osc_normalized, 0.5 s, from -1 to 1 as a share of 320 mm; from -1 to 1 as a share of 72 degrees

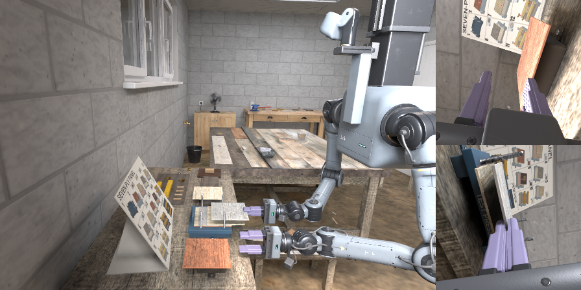R 458 -80 66, 100 0 0, 0 0 100, 2. L 503 159 80, 100 0 0, 0 0 -100, 42. Base. Camera 624 915 597, -4 -97 -24, -100 3 3

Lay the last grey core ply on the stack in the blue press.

[0.080, 0.001, -0.041, 0.000, 0.000, 0.000, 0.99, 0.000, 0.000, 0.000, 0.000, 0.000, 0.000, 0.11, 0.000, 0.000, 0.000]
